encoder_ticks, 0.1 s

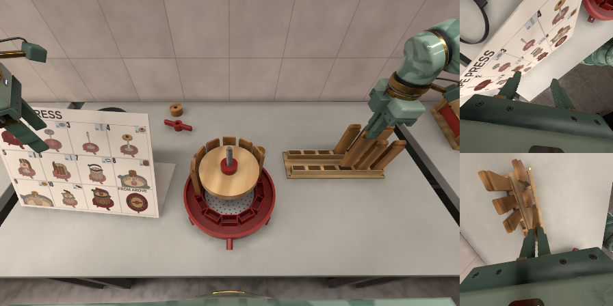R joints 113 58 -120 93 -107 90 -83, 482 -369 1053, 0 0 -100, -100 3 0, 7. L joints 101 73 -87 112 138 -122 23, 403 373 1139, 0 -1 -100, -85 -52 1, 61. Torso joints 404. Base. Head -1 52. Camera 120 -1 1434, 62 -1 -79, -1 -100 0
3331,2705,680,3112,825,3071,1108,7,3203,2879,1061,3319,3621,660,2306,61,404,0,0,2048,2039,2639

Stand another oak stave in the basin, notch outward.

3367,2702,683,3234,813,3087,1285,0,3202,2879,1061,3319,3620,661,2305,61,404,0,0,2048,2039,2639
